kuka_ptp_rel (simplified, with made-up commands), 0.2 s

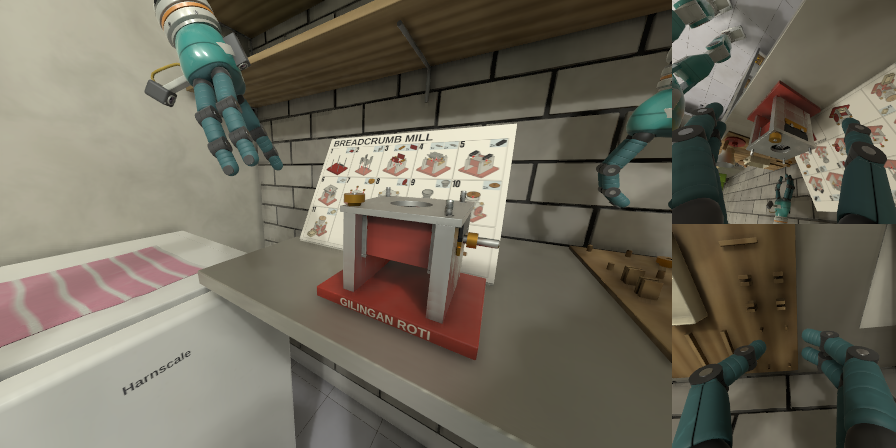R joints 82 114 -78 95 -76 82 147, 352 -590 142, 6 -8 -100, 83 55 1, 39, tips 0 -29 146, 12 28 146, -12 28 147. L joints 106 33 -71 63 -61 85 34, 515 -44 196, -14 -40 -91, 94 -34 0, 126, tips 0 75 146, 12 -74 146, -12 -74 147. Torso joints 480. Base. Head -20 14. Camera 196 -32 185, 91 -33 -24, -34 -94 0

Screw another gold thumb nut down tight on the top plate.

R: PTP_REL {A1 -3.17, A2 -0.04, A3 -1.65, A4 -7.50, A5 0.40, A6 -2.33, A7 1.85}
R: GRIP(39.7)
